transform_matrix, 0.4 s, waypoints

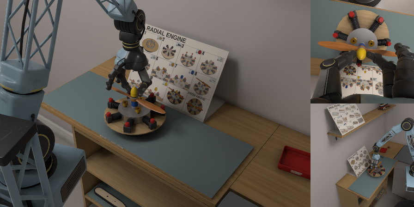R 554 -130 1070, 1 -2 -100, 25 97 -2, 24, tips 0 -28 175, 30 96 176, 0 20 178, -30 95 176. Base. Camera -526 -553 1844, 77 24 -59, 31 -95 1
matrix: -0.968 0.249 0.006 0.554 0.249 0.968 -0.023 -0.130 -0.011 -0.021 -1.000 1.070; gripper: 0.024; thumb: 0.000 -0.028 0.175; index: 0.030 0.096 0.176; middle: 0.000 0.020 0.178; ring: -0.030 0.095 0.176
base: 0.000 0.000 0.000

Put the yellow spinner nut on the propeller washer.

matrix: -0.564 0.825 -0.014 0.556 0.825 0.564 -0.020 -0.131 -0.008 -0.022 -1.000 1.069; gripper: 0.009; thumb: 0.000 -0.021 0.174; index: 0.030 0.097 0.176; middle: 0.000 0.009 0.174
